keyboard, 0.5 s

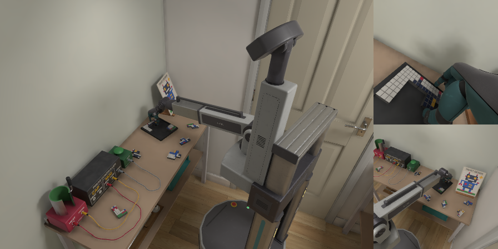R -230 1196 1556, 1 100 0, -76 1 65, 30, tips 14 11 122, 16 81 123, 7 33 70, -8 29 65, -17 31 57. Base. Camera 1227, 0 62 79, 100 -1 0

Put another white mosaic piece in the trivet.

> d3 r14 w1 z6 thumb 1 2 0 index 0 1 0 middle 0 3 11 ring -1 2 10 little 0 1 8
